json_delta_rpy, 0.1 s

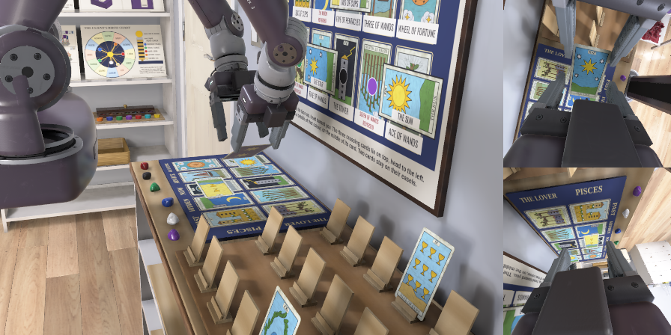R 444 -15 193, -4 47 -88, -100 -6 2, 70. L 440 47 195, 2 -50 -87, -100 -7 1, 79. Base. Camera 109 -901 481, 33 88 -34, 94 -34 2

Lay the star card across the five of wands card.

{"right": {"grip": 0.73}, "left": {"position": {"x": 1.3, "y": -3.8, "z": -5.8}, "rotation": {"roll": 0.0, "pitch": 0.1, "yaw": -0.5}}}
